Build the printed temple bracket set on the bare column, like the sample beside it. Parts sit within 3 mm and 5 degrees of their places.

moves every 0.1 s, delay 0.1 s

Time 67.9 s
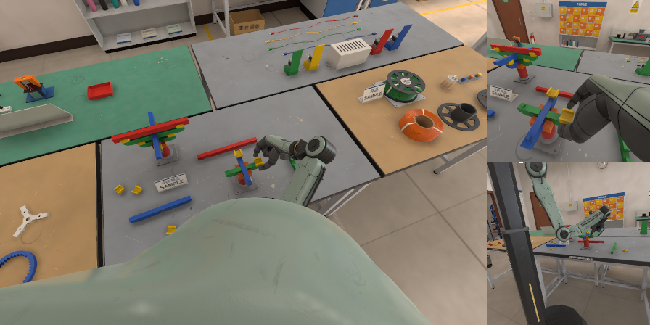C560 R515680352450585484469500595025t519525649i519587650m508552588r487549579e515662264 E510560

hold
hold
R503492501
R507484502500501500500t500499500i500501500
R516480503500504501500
R526482503500507502500
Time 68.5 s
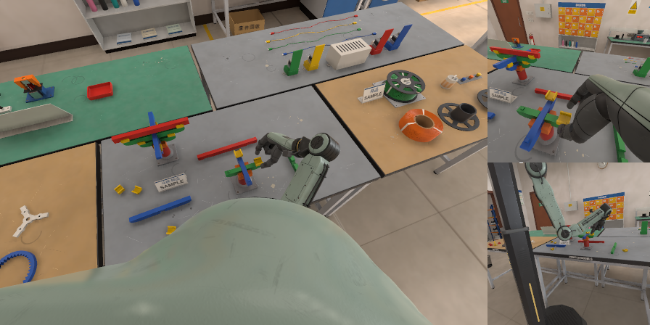C560 R517675352450585485471499596026t519525649i520588650m508552590r487548580e516661265 E510560

R539491504501511504500t500499500
R547502505501513505500
R549512505500515505500
R548519505500515505500
R547523505500514505500
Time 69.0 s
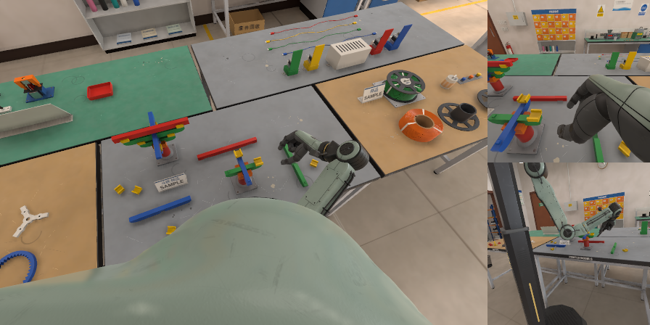C560 R540675355440580499494497600027t519524649i520588650m508553590r487548580e524659266 E510560

R546525505500514504500
R545526504501514504500
R545526504501515504500
R545526505500515504500
R545526505500514503500
